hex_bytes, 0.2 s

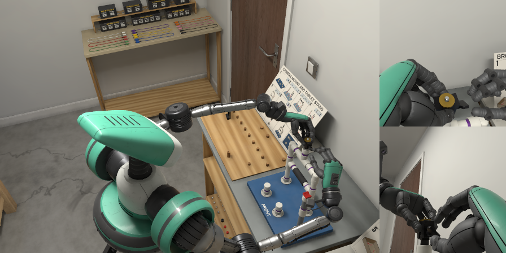R 395 953 882, -27 10 96, 39 -90 20, 18, tips 15 30 124, 23 63 125, 6 64 126, -10 40 66, -21 39 60. L 380 939 941, 31 76 -57, -93 11 -35, 15, tips 14 -31 124, 19 -61 125, 4 -61 125, -12 -55 122, -28 -57 109. Base. Camera 1298, -5 66 75, 100 7 0

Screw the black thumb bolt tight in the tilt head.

800800800800800800CF6800800800800800800800800800800800800800800800800800800800800800FE8800800800800800800800800800800800800800800800800800800
